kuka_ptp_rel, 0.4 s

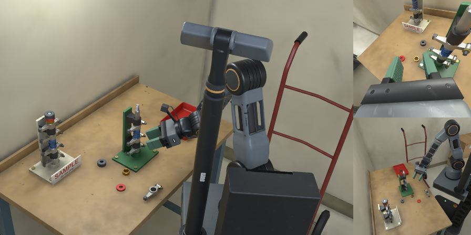R joints -33 14 141 103 56 27, 284 322 169, -9 90 -42, 100 9 0, 48. Torso joints 538. Base. Camera -984 293 1202, 81 -4 -59, 2 -100 8

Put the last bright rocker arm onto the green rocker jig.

PTP_REL {A1 -0.69, A2 7.23, A3 -0.53, A4 -11.22, A5 6.25, A6 -6.88}
